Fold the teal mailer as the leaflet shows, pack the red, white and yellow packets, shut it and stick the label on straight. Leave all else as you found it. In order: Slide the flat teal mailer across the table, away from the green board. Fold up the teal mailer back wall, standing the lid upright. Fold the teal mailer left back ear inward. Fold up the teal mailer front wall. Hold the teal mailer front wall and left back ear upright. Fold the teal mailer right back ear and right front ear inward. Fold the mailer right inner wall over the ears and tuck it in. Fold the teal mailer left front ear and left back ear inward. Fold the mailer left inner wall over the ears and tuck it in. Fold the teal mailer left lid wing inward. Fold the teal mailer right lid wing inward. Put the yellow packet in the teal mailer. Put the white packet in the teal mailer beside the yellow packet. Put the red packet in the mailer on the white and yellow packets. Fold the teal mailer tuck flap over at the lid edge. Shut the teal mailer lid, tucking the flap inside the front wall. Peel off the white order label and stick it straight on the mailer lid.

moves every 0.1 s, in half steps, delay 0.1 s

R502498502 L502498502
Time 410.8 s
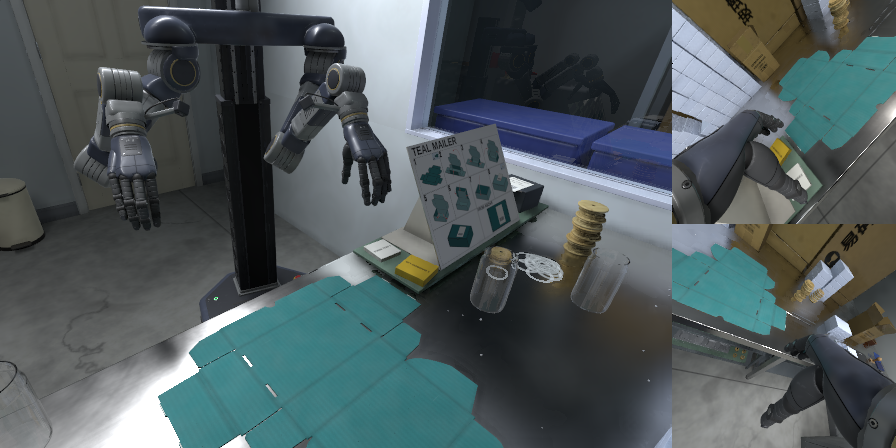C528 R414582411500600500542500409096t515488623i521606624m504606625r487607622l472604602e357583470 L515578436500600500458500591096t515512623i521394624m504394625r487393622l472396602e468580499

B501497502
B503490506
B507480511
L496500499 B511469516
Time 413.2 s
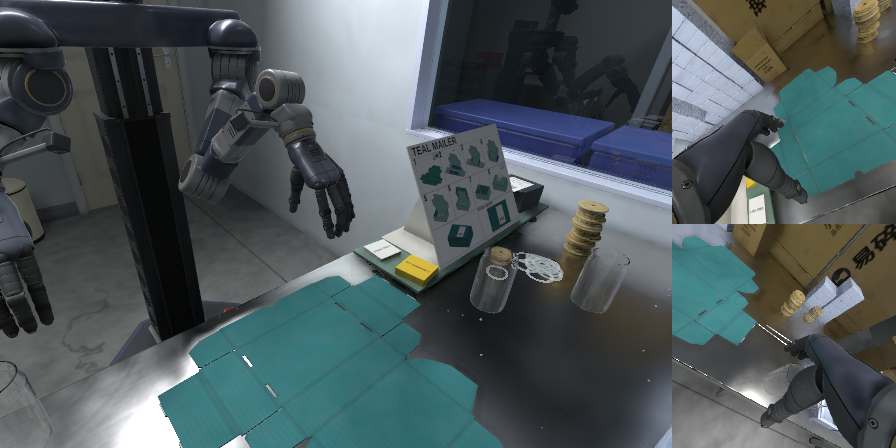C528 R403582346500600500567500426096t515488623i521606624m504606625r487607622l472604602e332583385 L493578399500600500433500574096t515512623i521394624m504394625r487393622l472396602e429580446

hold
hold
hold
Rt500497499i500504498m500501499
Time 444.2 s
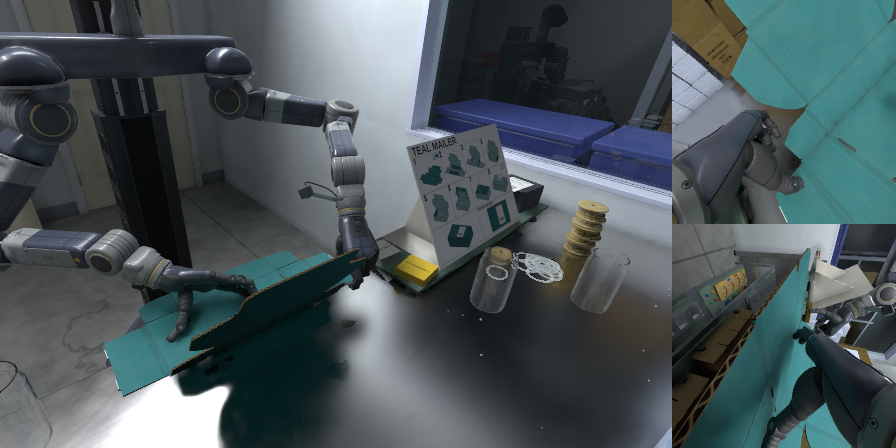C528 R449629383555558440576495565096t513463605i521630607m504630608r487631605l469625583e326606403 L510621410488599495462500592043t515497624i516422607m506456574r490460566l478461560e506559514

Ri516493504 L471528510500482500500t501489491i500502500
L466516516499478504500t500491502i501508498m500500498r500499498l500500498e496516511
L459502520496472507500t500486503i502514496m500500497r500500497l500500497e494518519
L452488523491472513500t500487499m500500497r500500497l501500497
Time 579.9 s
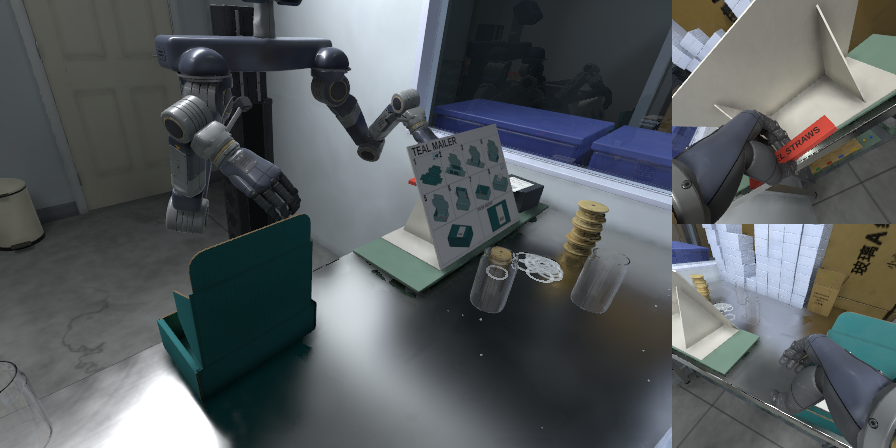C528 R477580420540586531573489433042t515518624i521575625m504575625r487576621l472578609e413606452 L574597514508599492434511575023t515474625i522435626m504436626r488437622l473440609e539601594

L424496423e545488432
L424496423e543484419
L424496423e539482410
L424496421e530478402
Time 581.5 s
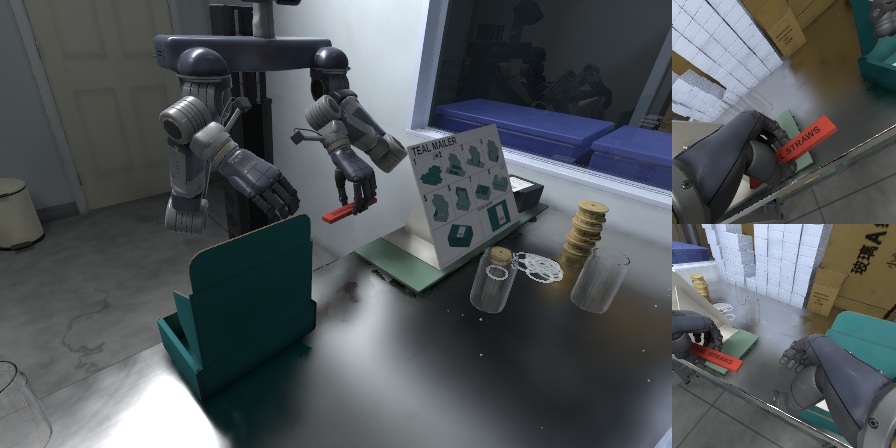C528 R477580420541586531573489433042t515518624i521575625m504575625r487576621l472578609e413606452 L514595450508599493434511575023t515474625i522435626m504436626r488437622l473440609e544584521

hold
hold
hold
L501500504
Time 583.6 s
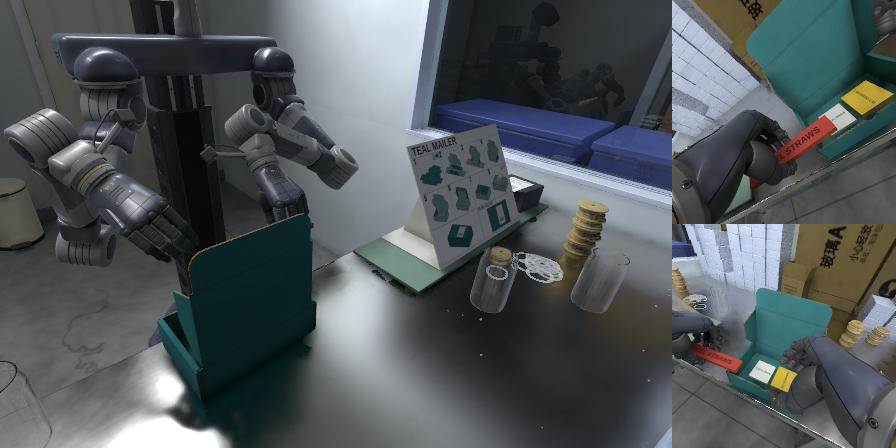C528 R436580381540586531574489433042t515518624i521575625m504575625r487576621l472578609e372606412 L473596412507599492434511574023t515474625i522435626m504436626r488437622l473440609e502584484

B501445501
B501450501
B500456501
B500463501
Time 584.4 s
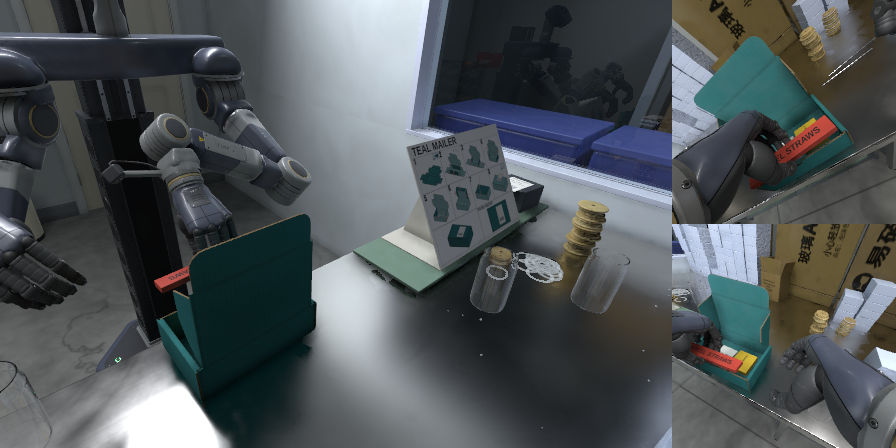C528 R408580355540586531574489434042t515518624i521575625m504575625r487576621l472578609e344606386 L445596386508599493434511574023t515474625i522435626m504436626r488437622l473440609e474584458

hold
hold
hold
hold
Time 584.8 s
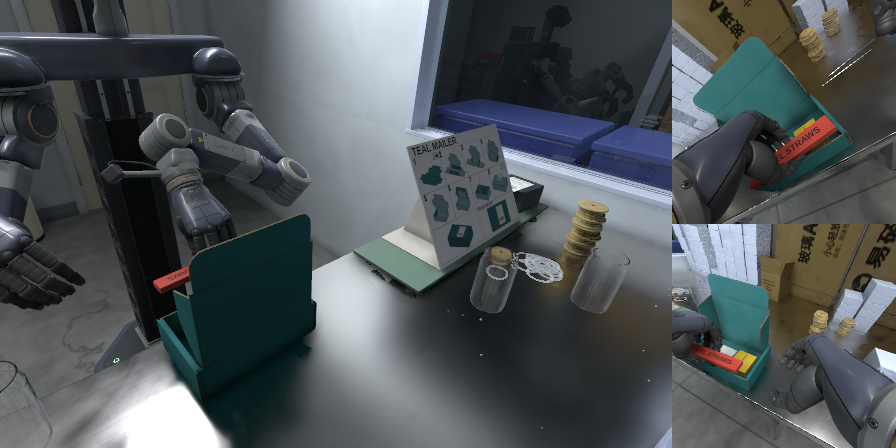C528 R409580355540586531574489434042t515518624i521575625m504575625r487576621l472578609e344606385 L446596386507599492433511574023t515474625i522435626m504436626r488437622l473440609e474584458

R535488481
R570474459 L506500501
R582470449500502500500 L535512489500502500500
R582472449 L560526478500504500500
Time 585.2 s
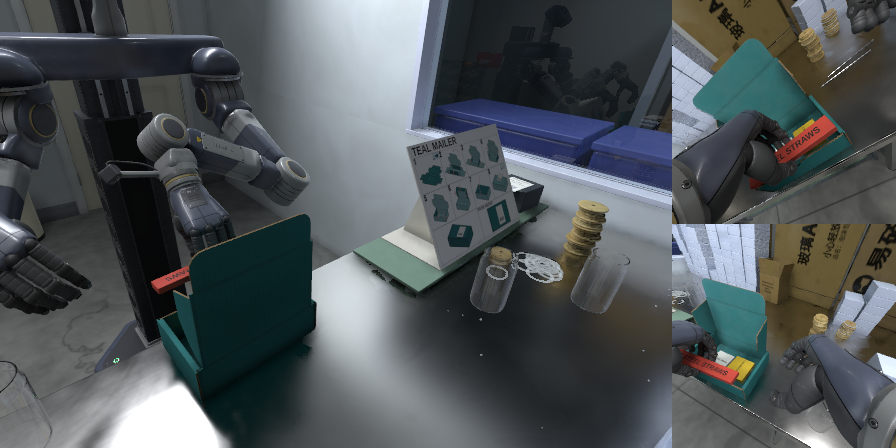C528 R415577350540586532574490434042t515518624i521575625m504575625r487576621l472578609e347602380 L445596385508599492434511574023t515474625i522435626m504436626r488437622l473440609e474584458

R581472451498502500500 L563536472
R576470456496504501500 L553544472498502500500
R557468471486506507500 L540550476e505514524
R540466486475510513500 L529554479e502514519
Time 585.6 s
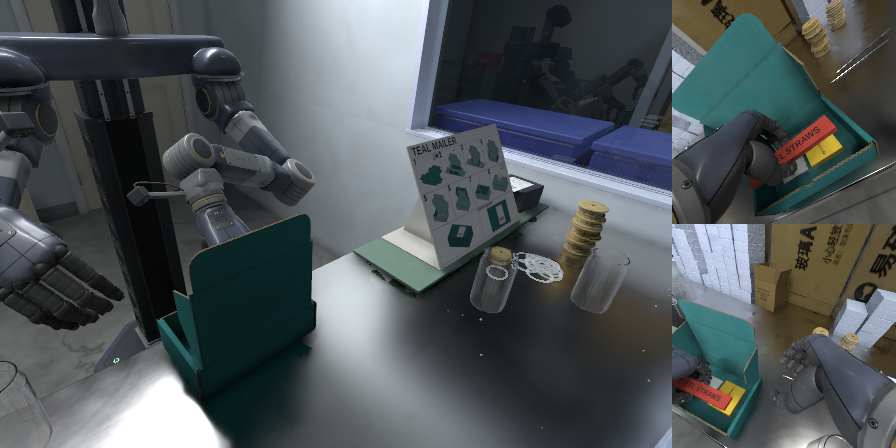C528 R433572339540586531573490433042t515518624i521575625m504575625r487576621l472578609e356592371 L458604379507599492435511575023t515474625i522435626m504436626r488437622l473440609e477587464

R532464494468510516500 L519554486e497516516
R531466496468510516500 L510552492
R531468496471510514500 L504544499
R529470496472510515500 L502532502
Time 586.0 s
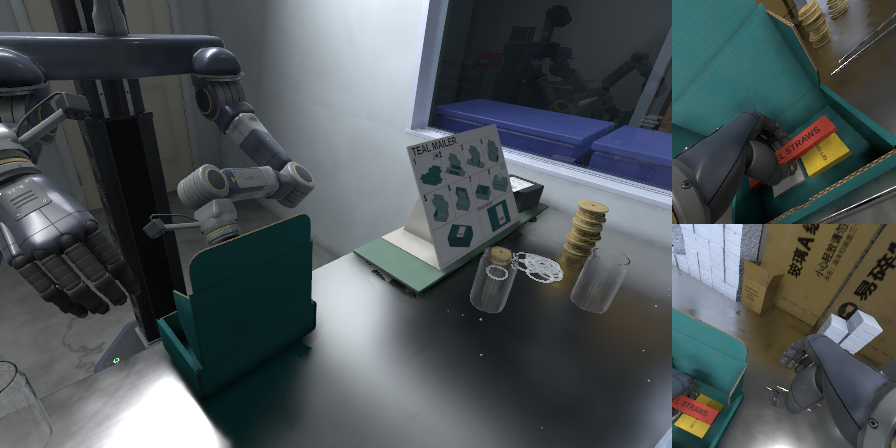C528 R441565335531595509570484430042t515518624i521575625m504575625r487576621l472578609e362582365 L463616375508599492435511576023t515474625i522435626m504436626r488437622l473440609e476590468

R517480497484506509500 L500514502
L500502502
R500500502498500500500
hold
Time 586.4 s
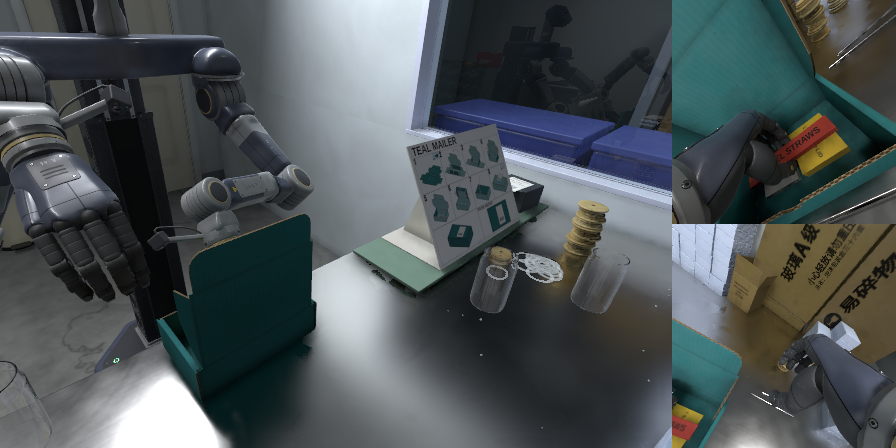C528 R445561334524597495568480430042t515518624i521575625m504575625r487576621l472578609e366577363 L463620375508599492435511575023t515474625i522435626m504436626r488437622l473440609e475593469

hold
R499498504
hold
R499498504
R501498506
hold
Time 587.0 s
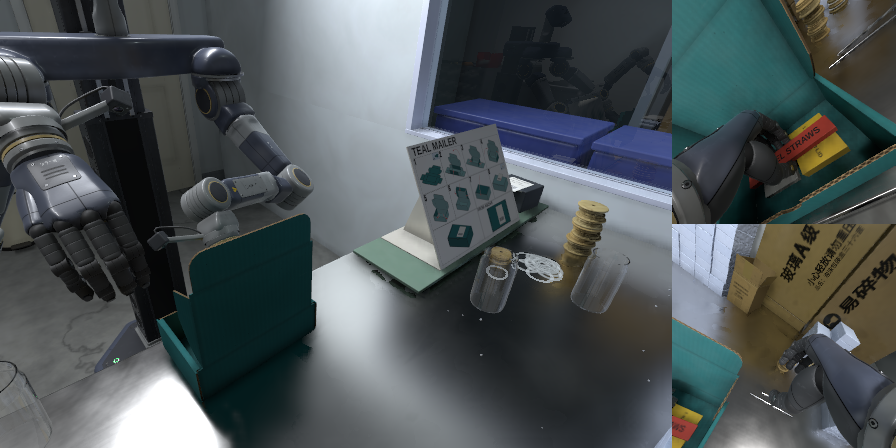C528 R445561334524597495568479430042t515518624i521575625m504575625r487576621l472578609e366577363 L463620375508599492435511575023t515474625i522435626m504436626r488437622l473440609e475593469

hold
R500498502
hold
R516500491501500504500t500491500i500509500m500509500r500509500l500509500e509482494 Lt500493499i499504499m500502500r500501500
R549504469501500515500t500490500i500510500m500510500r500510500l501507500e535454489 L500496502t500499500i500501500m500501500r500501500
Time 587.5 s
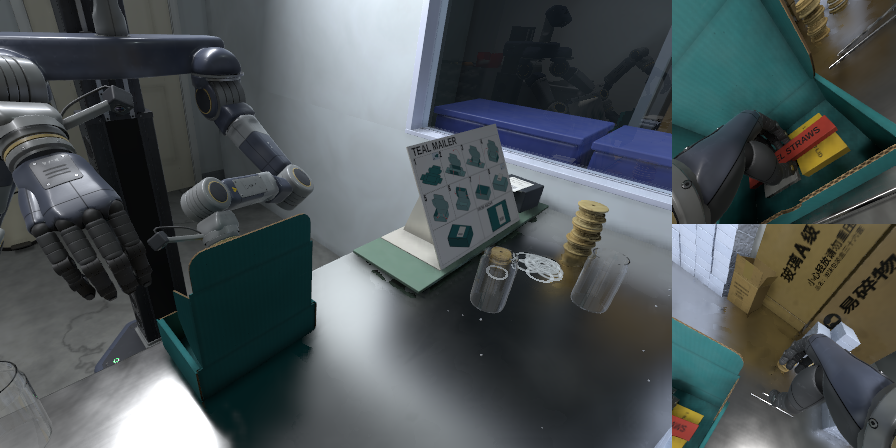C528 R445561334524597495568479430042t515518624i521575625m504575625r487576621l472578609e366577363 L463620375508599492435511575023t515474625i522435626m504436626r488437622l473440609e475593469

R572504456500502518500e557438491 L500482502498500498500t500501500i500498500m500498500r500498500l500498500
R581506453498502520500l500503500e567432500 L497464504493500494500t500502500i500497500m500497500r500497500l500497500
R578506467498502518500 L491462504488498489500t500503500i500496500m500496500r500495500l500495500
R574504489500502512500 L485474501483496484500t500506499i500492499m500492499r500491500l499488500
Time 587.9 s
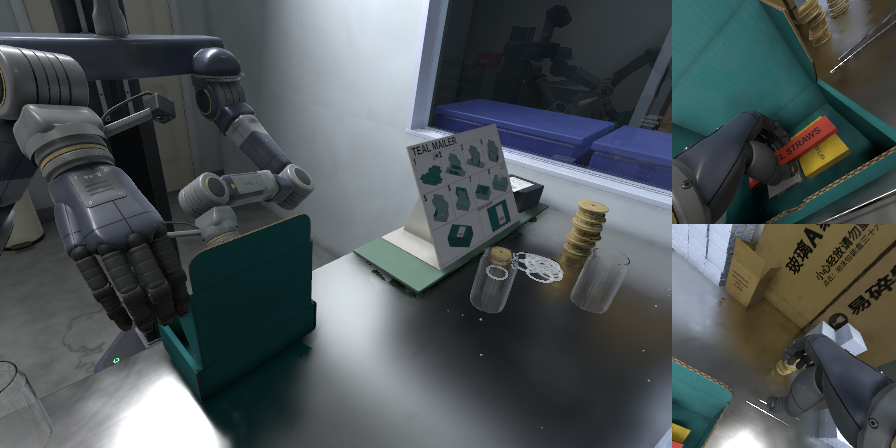C528 R459563325511599496570489429061t515509624i521585625m504585625r487585621l473586609e376565362 L463617375510599490436514575028t515476625i521433626m504434626r488435622l473439609e476592469

R573506513499500506500 L478486498479496481500t500513499i500486499m500486499r500484499l500483501
R570506539498500502500 L476488495477496481500t500519499i500480499m500484500r500479499l499478500
R568504559 L476488495479498481500t500519500i500480500m500479500r500483500l499478497e493504496
R562502566 L480490496481498484500r500487500l500486497e495502495
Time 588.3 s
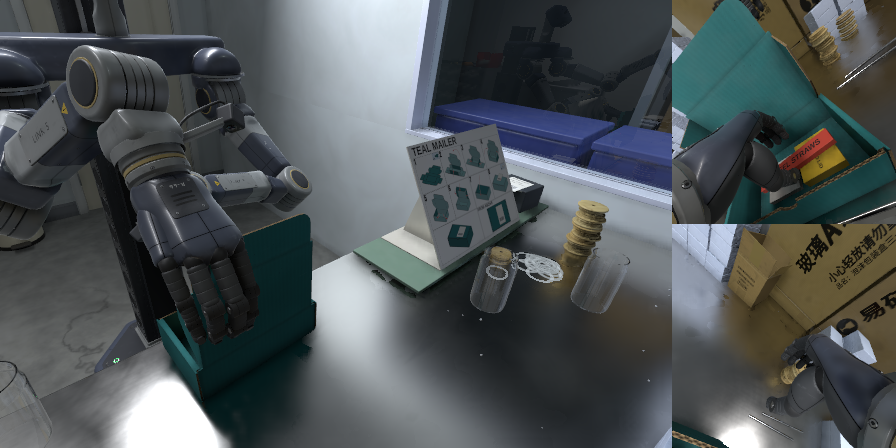C528 R475564328505600496570494429062t515508624i521585625m504585625r487586621l472588609e390556367 L460612374523594476437534570055t515489624i521418625m504420625r488418622l472419610e474594468

R546500554 L482490496481498484500r500493500l501493498
R519498526 L484490499483498484500l501497499
L482490498483498484500
R496498499500500500500 L480490496483498484500
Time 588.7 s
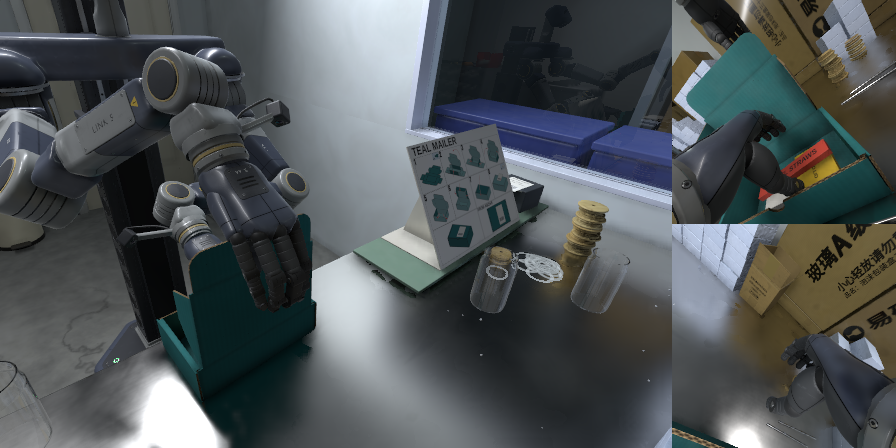C528 R485565338505600495570493429062t515508624i521585625m504585625r487586621l472588609e397555371 L456610373535586463441551563081t515501625i521405626m504405625r487405622l472405607e472595468

R498498502 L486492497486498489500
L494496501493498494500
hold
L500500502
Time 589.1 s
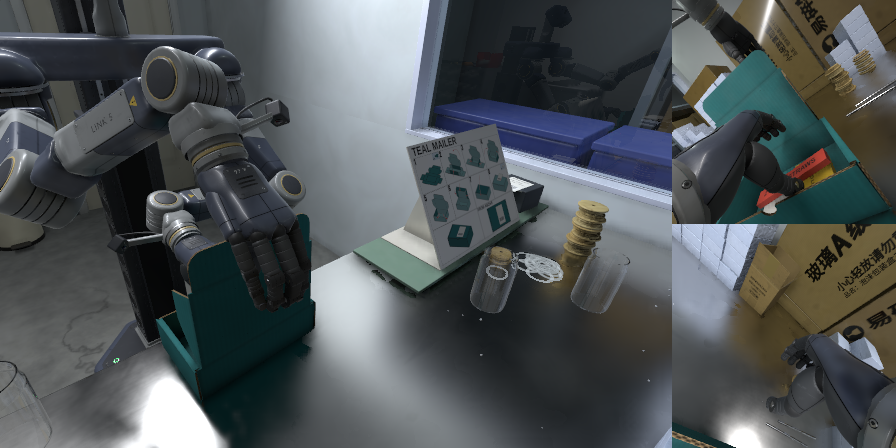C528 R485565338505600495570493429062t515508624i521585625m504585625r487586621l472588609e397555371 L454608371543579456445562556081t515501625i521405626m504405625r487405622l472404606e470596467

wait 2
Lt500501499
R498500500
hold
Lt500502500
Lt500503500
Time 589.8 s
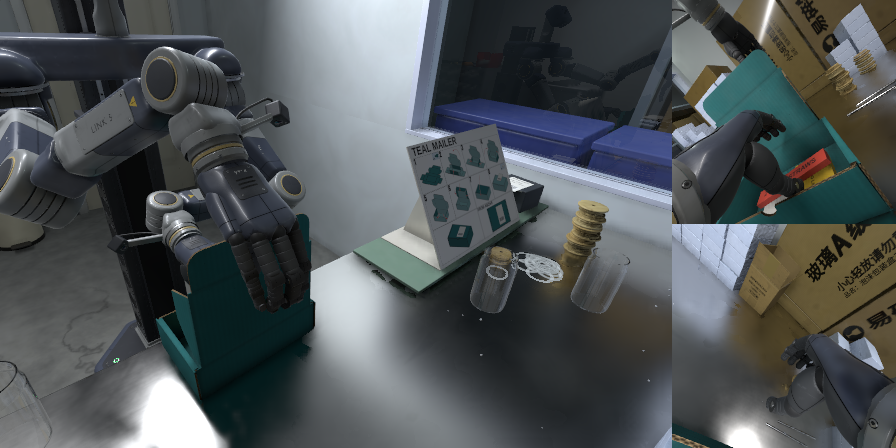C528 R485565338505600495570493429062t515508624i521585625m504585625r487586621l472588609e397555371 L454608371543579456445561556080t515500624i521405626m504405625r487405622l472404606e470596467

hold
R499498504 Lt500506500i500496500m500496500r500496500l500497499
R502498511 L506498493t500515497i499492499m500488499r500491500l500491495
R505498517 L513496486t500523491i500482493m500482495r500480494l500485491
R506498520 L516494483t500522489i500479489m500477489r500480491l498479484
R506498520 L515496485t499518488i500481488m500485490r500481489e507488493
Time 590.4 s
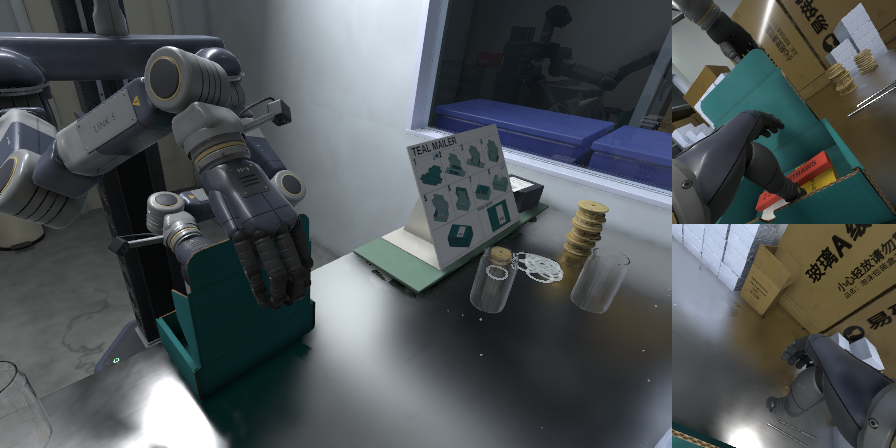C528 R485565339505600495570493429062t515508624i521585625m504585625r487586621l472588609e397555372 L455608370543579456445561556096t515516621i521395624m504393624r487394621l473396602e470595466

L508498491t500509493i500486490m500489492
R499500506 Lm500492494r500492494
Lt500501498i500494496m500495497l499496496
Li500497498
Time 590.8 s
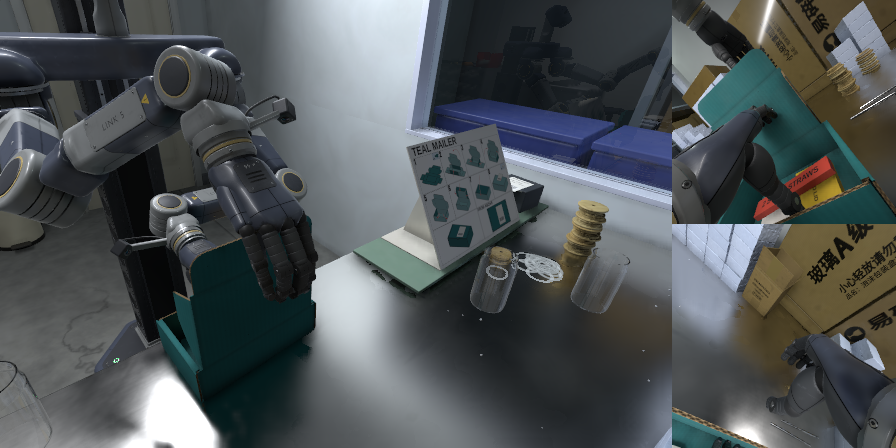C528 R486565342505600495570493429062t515508624i521585625m504585625r487586621l472588609e398555373 L458607367543579456445562556096t515533610i521375611m504375612r487375609l471382592e471594465

R495498505 Li500499500l499496496
R476502530502502502500 Li500501500m500499499
R457508550505502505500e480526490 Ll500498498
R457512548514500513500e489508494 Lm500499500
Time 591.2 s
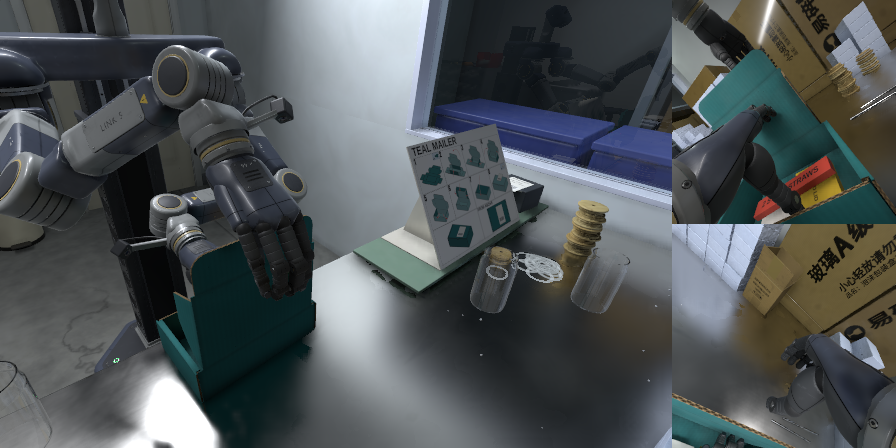C528 R484565344504600496569494428062t515508624i521585625m504585625r487586621l472588609e397557372 L458607367543579456445562556096t515533609i521373609m504373611r487372607l470378587e471594465

R464514537520500521500
R471520533524500523500 Li500499500
R475528532526500524500 Lt500504497
R478540526526500524500t500494500 Lt500505496m501497499
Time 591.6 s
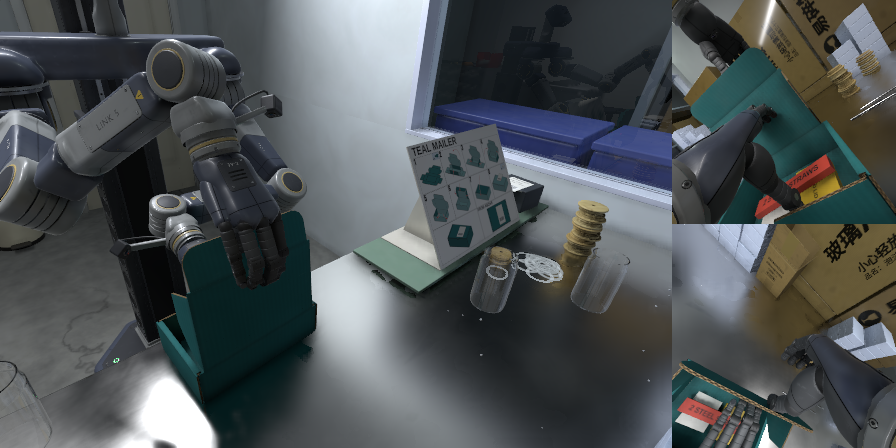C528 R475568353491599509569512428057t515513624i521585625m504585625r487586621l472588609e396557372 L457607368544578455446563556096t515530612i521375610m504375612r487373608l470377586e471594465

R481550521526500524500t500491500 Lt500507495i500496499m501496499r501497499
R487562516525498526500t500487500 Lt500509494i500495498m501494498r501496498
R490564510522498523500t500484500 Lt500511493i500493497m501492497
R494548507512500513500t500483500 Lt500515490i500491495m501490496r501492495
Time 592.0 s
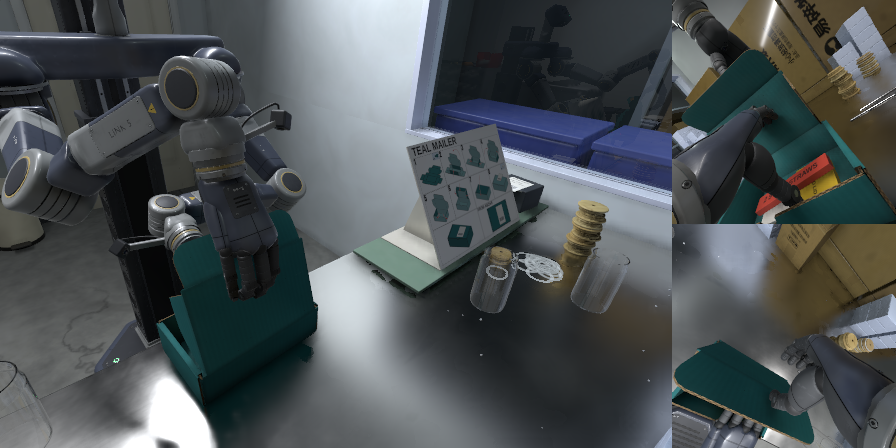C528 R471576358474592528564538434053t515517623i521585625m504585625r487586621l472588609e400555375 L456607368544577454446564555096t515525615i521379613m504379614r487377610l470377586e471594466

R495530505503500505500t500485501 Lt499519486i500489493m501488494r501491494
R495520505t501487501 Lt501520484i500488492m501487494r501490494
Rt501489501 Lt499521483i500488492m501487494r501490494
Lt498520483i500489492m500489494r500492495
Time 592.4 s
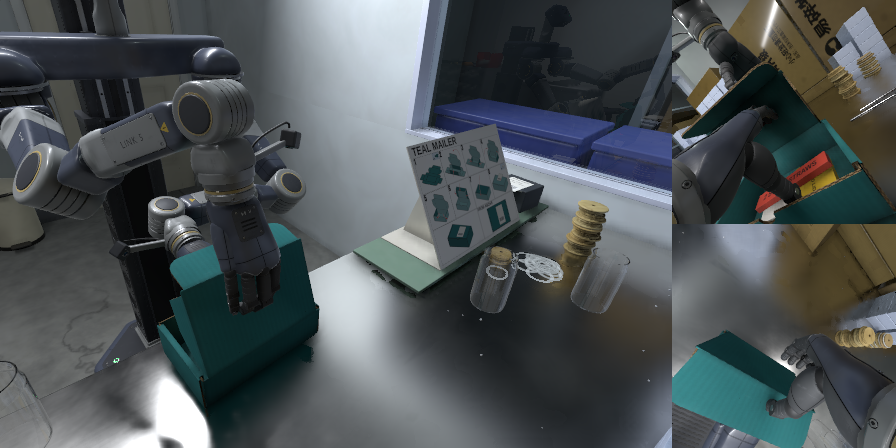C528 R471581359468588534562547437068t514502624i521585625m504585625r487586621l472588609e402554376 L457608368544577454446564555096t515526615i521376612m504376612r488374608l470377586e471594465

Rt501501500 Lt499518484m500491495
Rt501505501 Lt501504496i500501500m499500500r499502501
Rt501507501 Lt502496502i499507504m499504502r500505503
Rt500508501 Lt502490506i499510506m499506503
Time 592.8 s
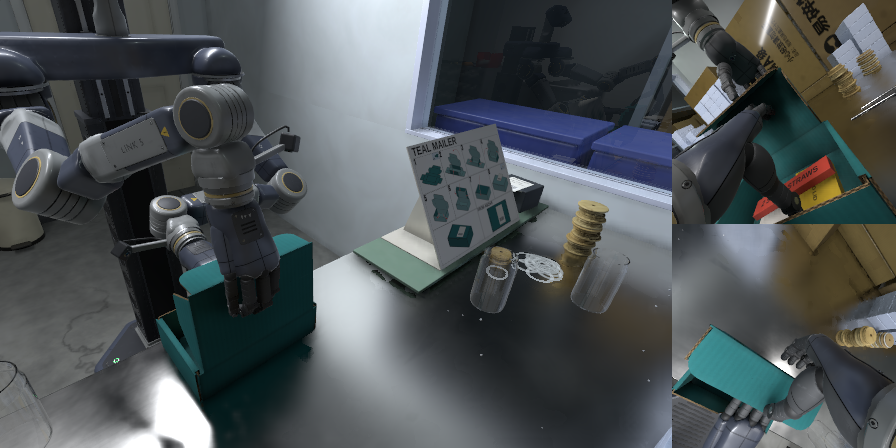C528 R471582359468589533562546436072t515498624i521585625m504585625r487586621l472588609e402556376 L458608367544578455446563556096t513535607i522370607m505370609r488367604l470377586e471594465

Rt500510500 Lt501487508i499510506m500506503
Rt500512500 Lr500501501
Rt500512500 Lt500507496i500494497m500497499
Rt500511500
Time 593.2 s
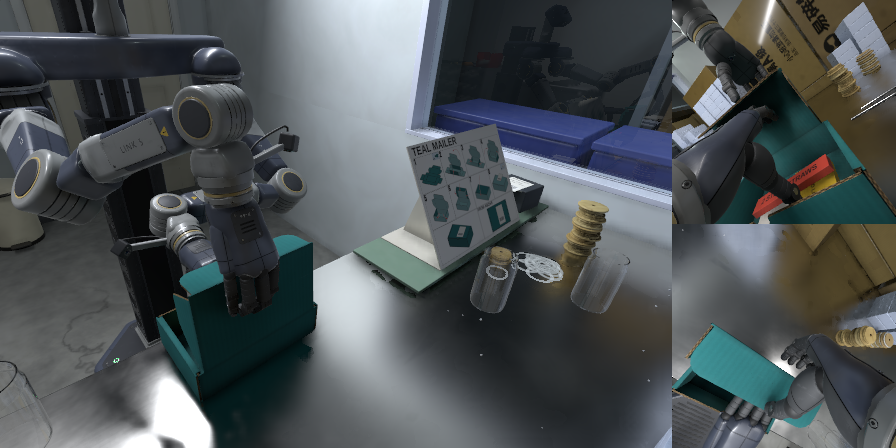C528 R470582359468589533562546436067t515503624i521585625m504585625r487586621l472588609e401556376 L458607367543579456445562556096t515523615i520381614m504377613r488372607l470377586e471593465

Rt500510500
Rt501509500
Lt500503498
hold
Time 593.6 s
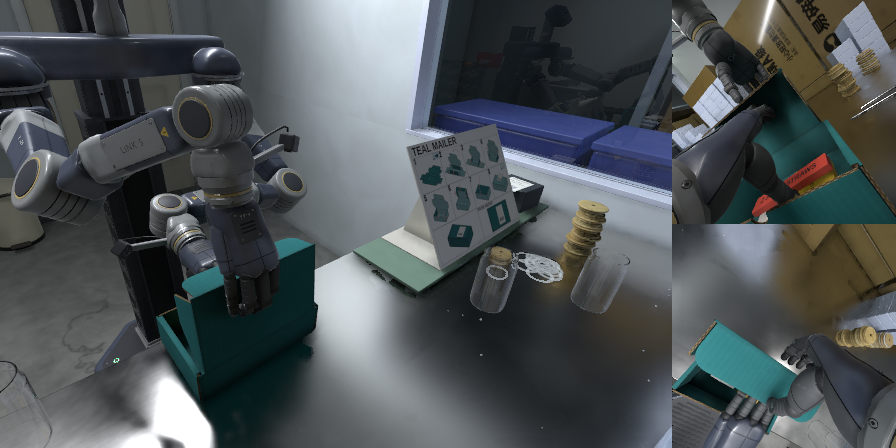C528 R470582359468589533562546436062t515508624i521585625m504585625r487586621l472588609e401556376 L458607367543579456445562556096t515531610i521373610m504373611r488372607l470377586e471593465

Lt500503498
Rt500504500i500495500m500496500r500495500l500496500 L498498502t500500501i500505504m500504503r500504504l501504504
R498502500503502505500t500502500i500493500m500493500r500493500l500492500 L493496507500502500500t500493506i500513509m500512509r500512509l502511511
R498504500509502508500t500509500i500497500m500499500r500495500l500495500 L489494512498502498500t500489507i500513509m500512509r500513509
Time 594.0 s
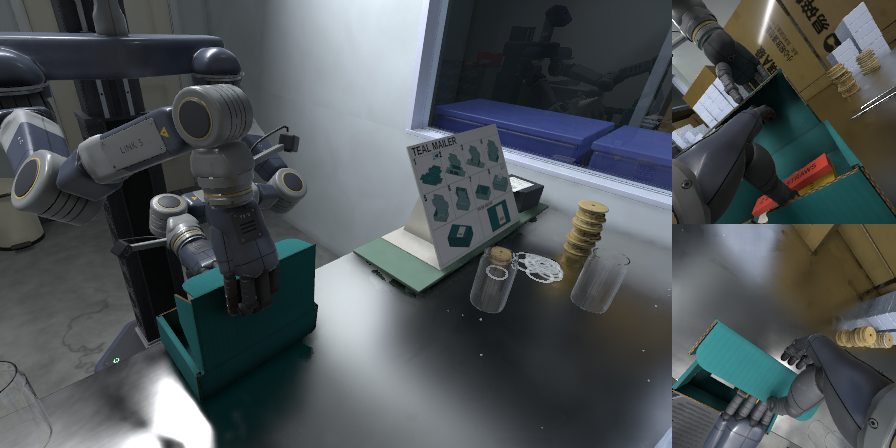C528 R470582359468588533561547436059t515509624i521583625m504583625r487583621l472585610e401556376 L457607367543579456445562556096t515531611i521376612m504375613r488374610l471380589e471593465

R498502500510502510500 L489492514496502497500t500491505i500513508m500512508r500513508l501510508
R496502499509500508500t500511500i500499500m500501500r500498500l500498500 L487490512495502497500t500495503i500511507m500512506r500512507l500511508
R495502503504500503500 L487484514493500493500i500511505m500512504r500511504l500510507
R493502505498500498500i500498500 L484476517490500490500t500499501i500511503m500512502r500511502l500509506
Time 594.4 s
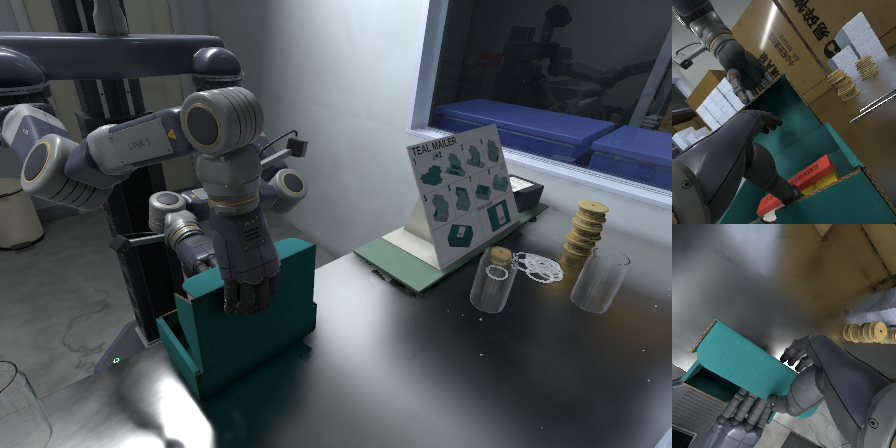C528 R470582359462583540558555440054t515512624i521580625m504582625r487579621l472580610e405551378 L455605370545576453448565555096t515518620i521393623m504392624r488392621l472394601e471594467

R493502505495500495500 L482472517486500489500t500496503i500509502m500510501r499512500l500508504
R493504505493500494500 L480474518488500489500t500495503i500512500m500513500r499513500l500510504
R490506508489500492500 L466480536t500490503i500512500m500512500r500513500l500512504e496502497
R485506513488502489500 L456486556504500503500t500488502i501510500m500512500r500513500l500513502e492508500
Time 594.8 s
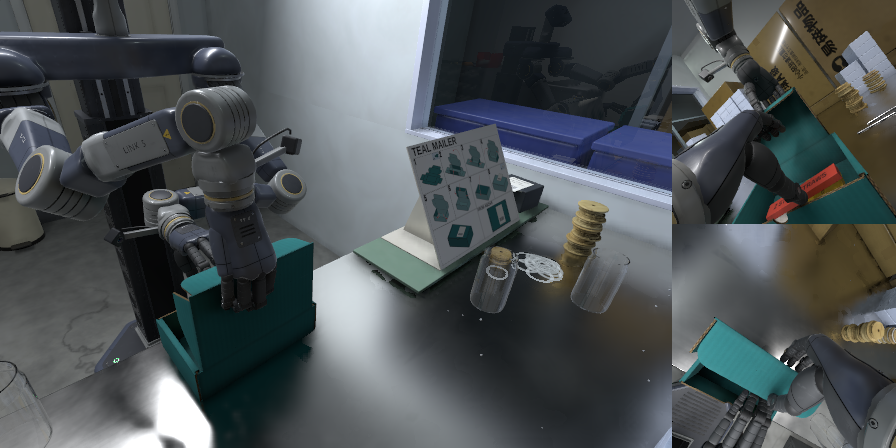C528 R469582361465586537559551438053t515513625i521580625m504581625r487578621l472579610e403555377 L451599374550568446453574549089t515512623i520408626m504408625r487408621l473409609e471595467

R485506515486502487500 L478492569514500511500t500490500i501512500m500512500r500513500l500509500e500514520
R485506513486500487500t500508499i500497500m500498500r500498500l500499500 L509496575519500516500t500488500i500512500m500512500r500512500l500506499e514514542
R487506514488500489500 L525498577521498519500t500488500i500512500m500512500r500511500l499507499e520512553
R487506512489500492500r500499500 L524498570519498516500t500487500i500505500m500505500r500505500l499502499e516510550
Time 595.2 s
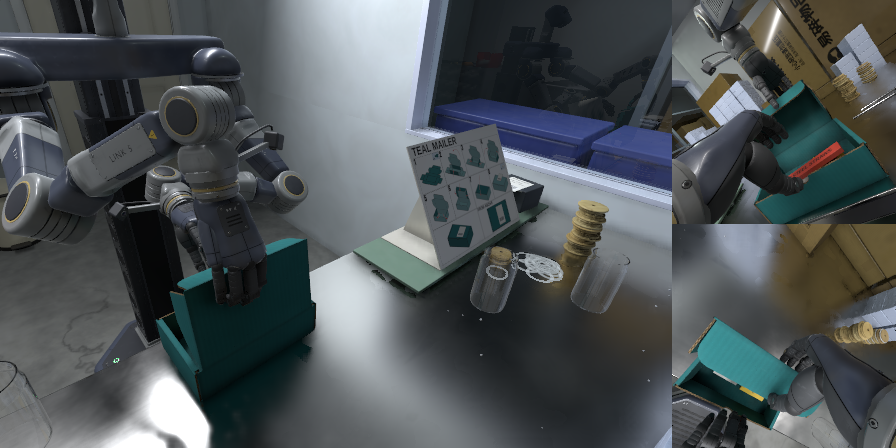C528 R466583363473592528563539433051t515514624i521579625m504581625r487577621l472579610e397564374 L448598389543577454447564556058t515496624i521423626m504423625r487424621l473422610e472598472

R490504508493500494500 L512500543512500511500t500488500i500506500m500505500r500504500l500503500e510506531
L503500515t500488500l500503500
Rt500508500i500496500m500498500l500498500 Lt500497500i500501500m500501500
Lt501492499i500506499m500504499
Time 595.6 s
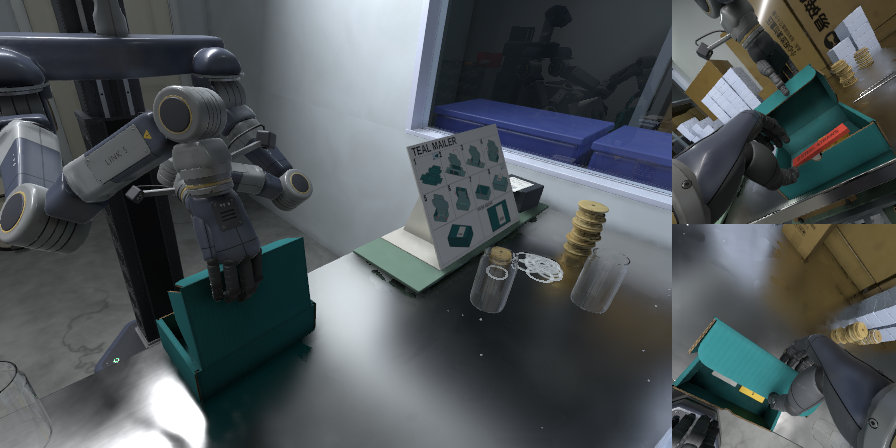C528 R465584364476594525564534432050t515514624i521579625m504580625r487577621l472578610e394568373 L450599397538583459443556560037t515482624i521430626m504430625r487430621l473427609e474599479

Lt500497500i500501500m500501500
Lt500495500
Lt500490498i500503499m500502499
R493506507493500493500 L515496515t500498500i500499500m500499500
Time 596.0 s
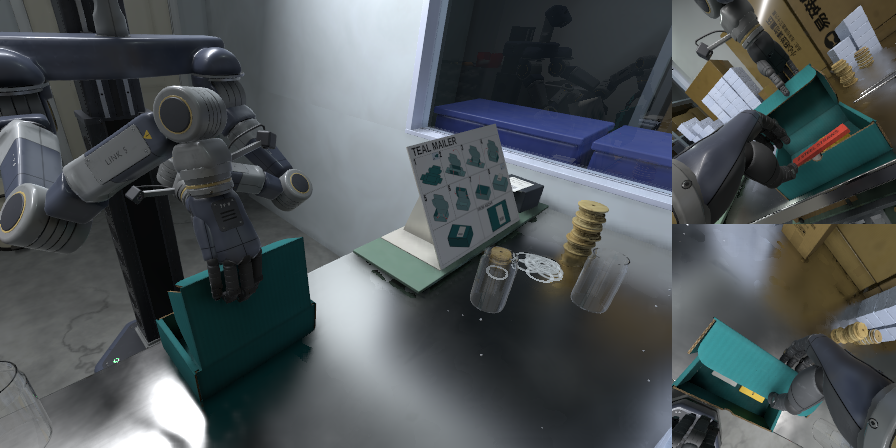C528 R465584364476594525564534432049t515515625i521578625m504579625r487577621l472577610e394568373 L450599397538583460443556560030t515477624i521432625m504431625r487430621l472428609e474599479

R481512521483500484500e465542493 L542494543502504500500
R474516529474502476500 L561492562502506502500
R471520533473500474500 L568490567502506502500e541478619
R471524531473500474500 L568490565502506500500e538462624
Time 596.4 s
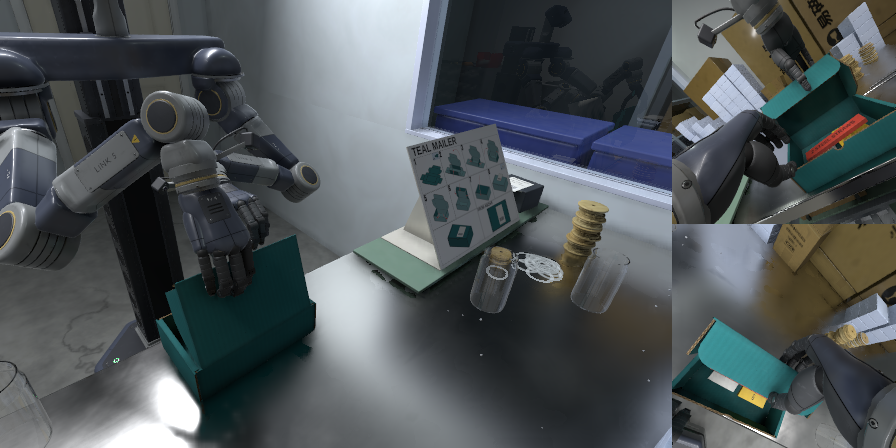C528 R461586368489599511567515428048t515515625i521578625m504579625r487577621l472577610e388576372 L460597407536584459444555562030t515475624i521431625m504430625r487430621l472428609e479599492

R474526527473500474500 L568490565502506500500e524452630
R474530527472500476500 L568490565t500501500e509450635
R476532528472500476500 L568490565500498500500e496446630
R477534524473500474500 L569492563498494498500e481446621
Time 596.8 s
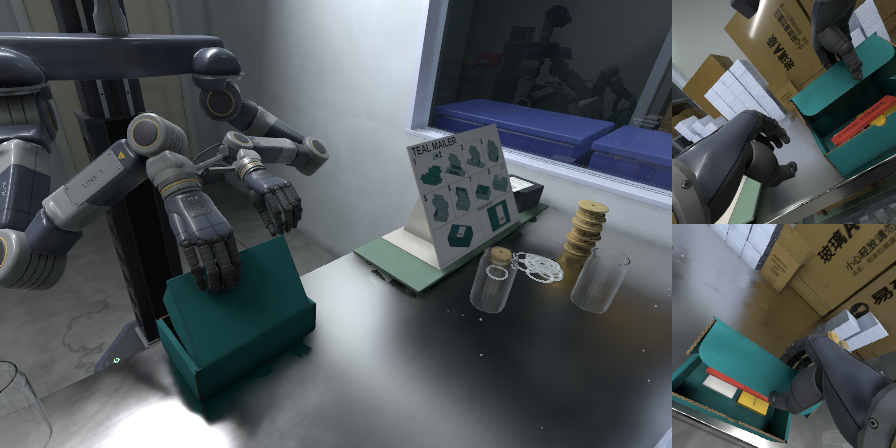C528 R456591373509599490567486427047t515516625i521578625m504579625r487577621l472577610e376589374 L475595421535584458446554565030t515476624i521431625m504430625r487430621l472428609e484589521

R479536522475498474500t502506499 L569492561496492497500e467450612
R479538520474500476500 L569490559495492495500e454452603
R482540519472500476500 L571490560495492495500e446454593
R484540517473500474500t501506499 L571490560495490495500e443458580
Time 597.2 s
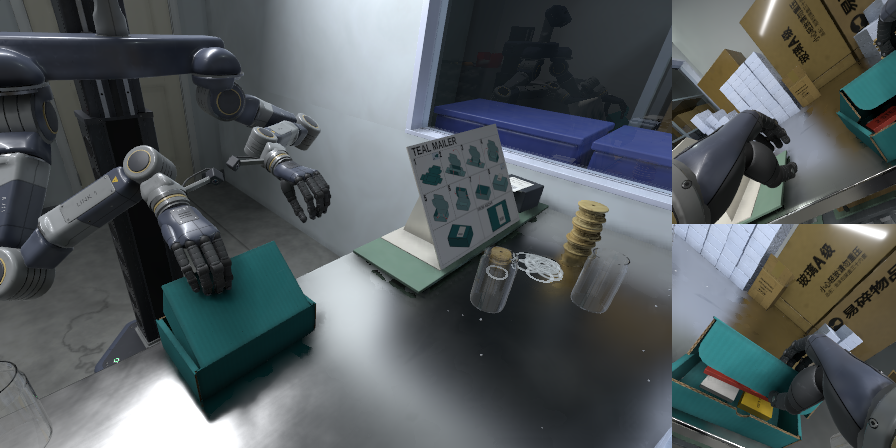C528 R453598377527591470562459433047t516517624i521578625m504579625r487577621l472577610e362602381 L491593435539582458445558560031t515476624i521431625m504430625r487430621l472428609e477577547

R487542514473500474500 L569490559493490494500e441460568
R491532513480498479500 L552492545495492495500e454474546
R496514507492498490500 L522496521e478492518
R499504504 Le495502503
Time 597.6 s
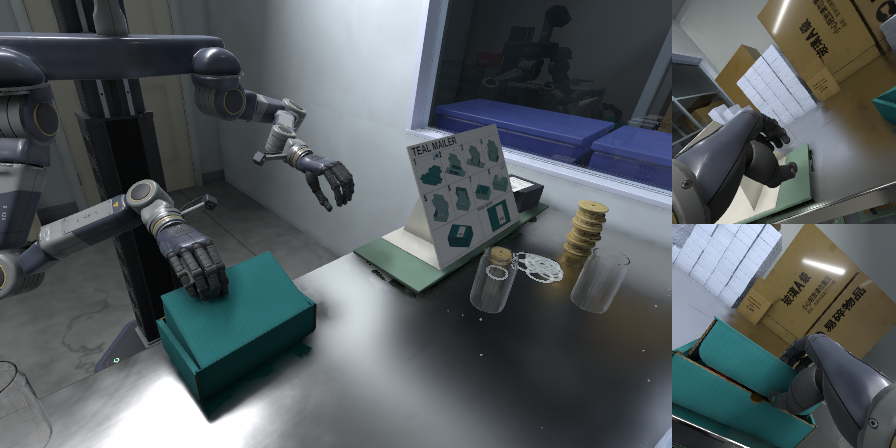C528 R451605379542579455554439442047t516517624i521579626m504580625r487577621l472577610e347611393 L504591447544579458443561555031t515476624i521431625m504430625r487430621l472428609e464569561

Rt500506499i500494499m500496499l500498500
L498498500
Rm500497500
R498500500505500505500
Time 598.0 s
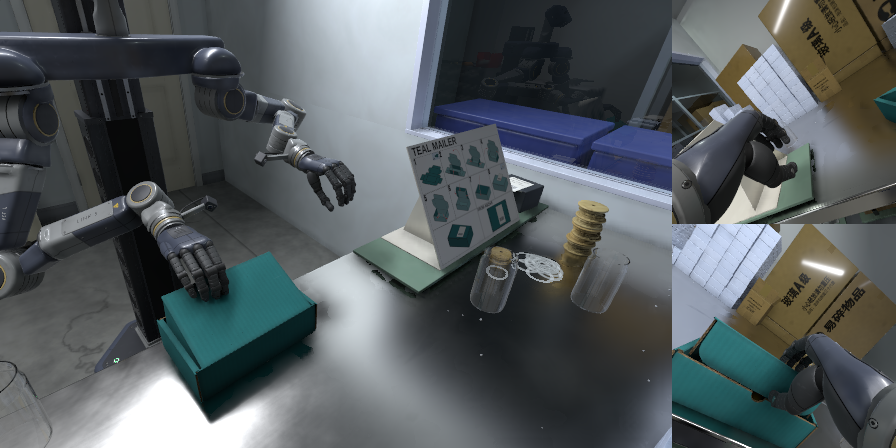C528 R451605379542579455554439442046t515517624i521578625m504579625r487577621l472575610e346612394 L504592446544579458443561554031t515476624i521431625m504430625r487430621l472428609e464569562

R498500498514500513500
R495500503522500521500
R485498513526498524500
R480500518526496524500
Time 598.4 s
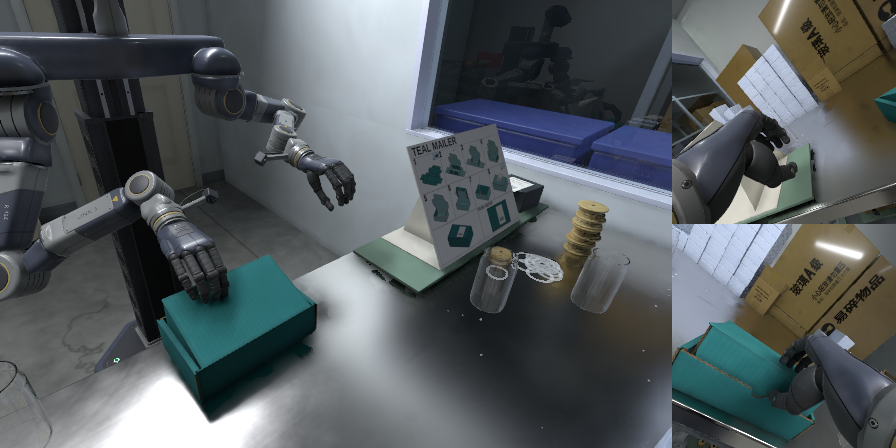C528 R450605380532588466561453436044t516519624i521577625m504579625r487577621l472575610e351610392 L504591446545579458443561554031t515476624i521431625m504430625r487430621l472428609e464569562

R480510518522498521500m500497499
R487518516517500516500t500503500i500498500m500498500
R493520507512500511500
R496518501509500508500t500505500i500497500m500496500l501502500e506494493
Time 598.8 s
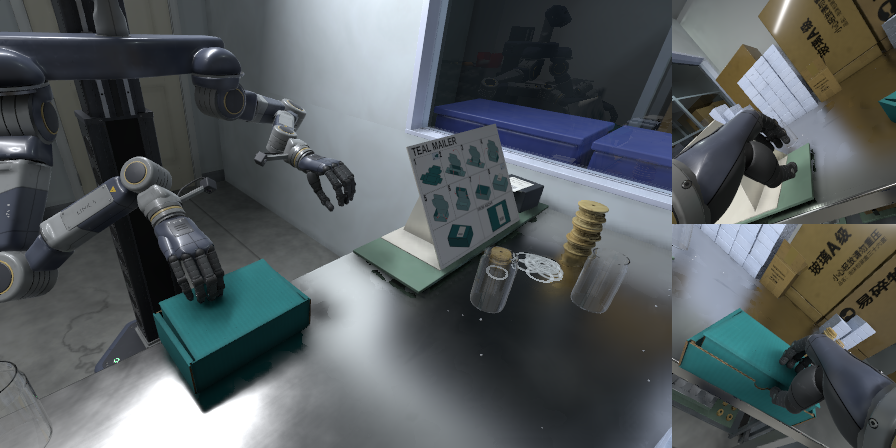C528 R446608384520596480567472431039t516523623i521575625m504578625r487577621l472575610e356609389 L504592446545579458443561554031t515476624i521431625m504430625r487430621l472428609e464569562

R498518500509500508500t500505500i500496500
R498518500507500507500t500502500i500497500l500497500
hold
hold
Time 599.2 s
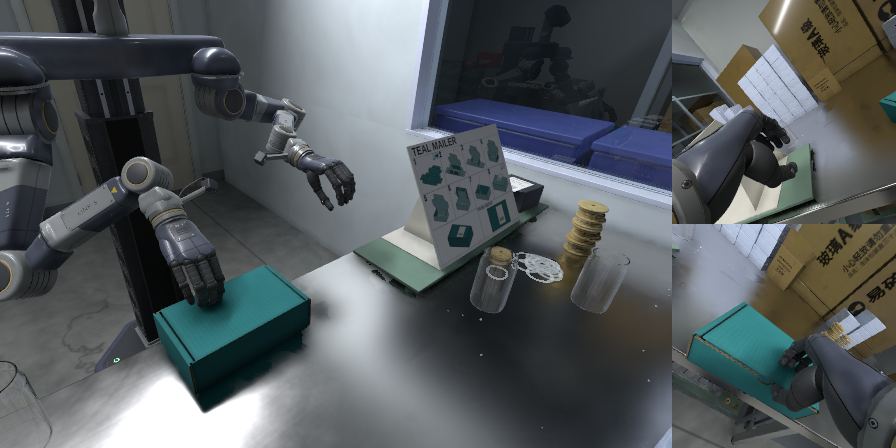C528 R446610385515598485568478430036t516525623i521575625m504578625r487577621l472574610e357607388 L504591447545579458443562554031t515476624i521431625m504430625r487430621l472428609e464569562

Rt500503500i500496500m500496500
Rt500502500i500497500l500499500
Rt500501500i500499500
R498490500t500499500m500498500
R498462498m500499500
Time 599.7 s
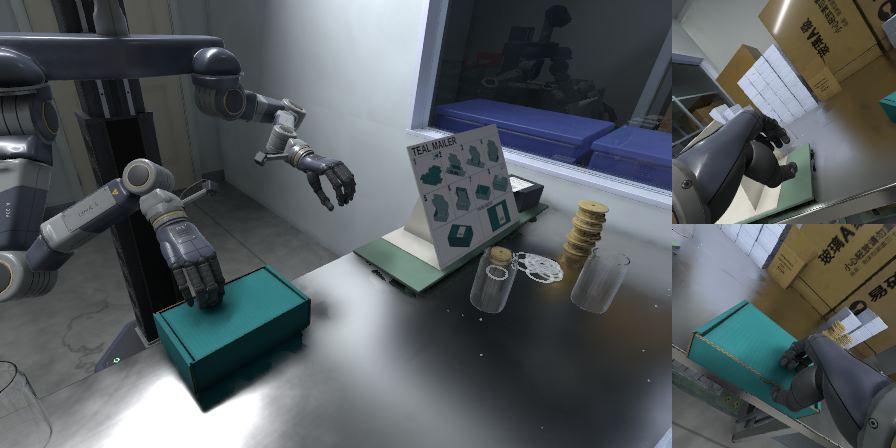C528 R446611385515598485568479430036t516524624i521573625m504576626r487577621l472572610e357608388 L504591446545579458443561554031t515476624i521431625m504430625r487430621l472428609e464569562

R493438484500494500500t499495501i500502500r500498500l500505500 L518496512
R483428464501480504500 L552492535496498497500
R482440460503478505500t500497500 L557492540496496497500
R488470479502488502500 L529494520498498498500
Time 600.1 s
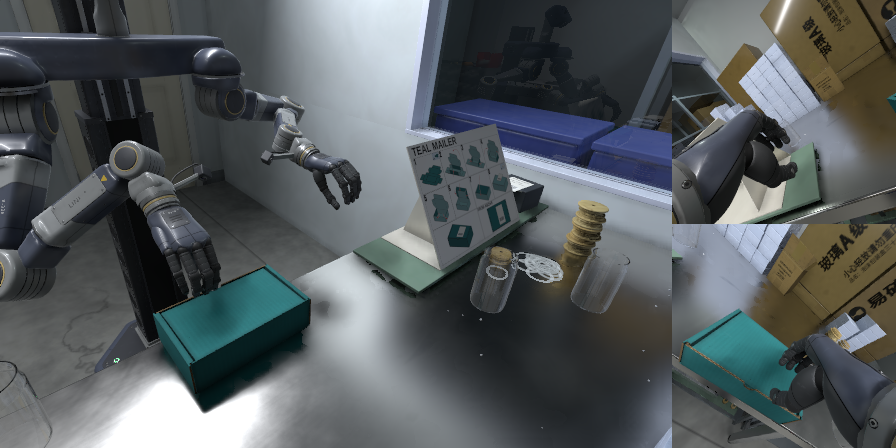C528 R445600381513598486573481435039t515520625i521574625m504575625r487575621l472575610e361603382 L510591450545578457443562554031t515476624i521431625m504430625r487430621l472428609e461566564

hold
hold
R489474475502486502500 L534494523498498498500e498468510
R478450448503472507500 L568490545496496497500e503428515
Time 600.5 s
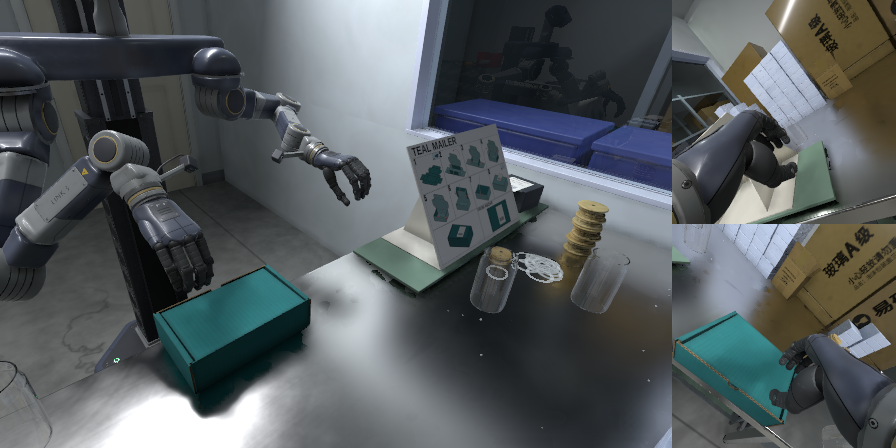C528 R443596378513598488577482439040t515519624i521575625m504575625r487575621l472576610e360601379 L514590452546578457443563553031t515476624i521431625m504430625r487430621l472428609e459565566

R474456439503468507500 L579490553497496495500e506418509
R476472440503466507500 L581490551495496495500e505436505
R476476440503466507500 L581490551495494495500e504462501
R473478441503468507500 L576490548e502488498
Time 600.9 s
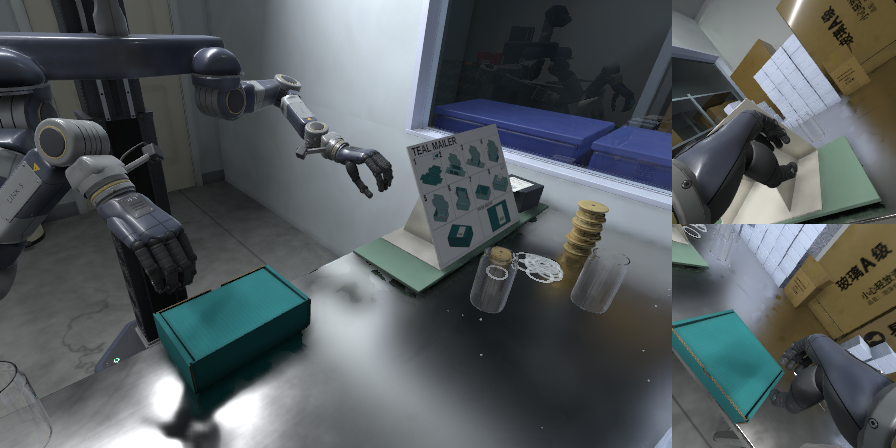C528 R439588366510599493590488458040t515519624i521575625m504575625r487575621l472576610e355594372 L531588463550575457444566549031t515476624i521431625m504430625r487430621l472428609e460549568

R473478441503468507500 L545492532498498498500e500502498
R475478442503466507500 L512496513498498500500e500500500
R475478442503466507500 L498498502498498500500e502500498
R473478441503466507500
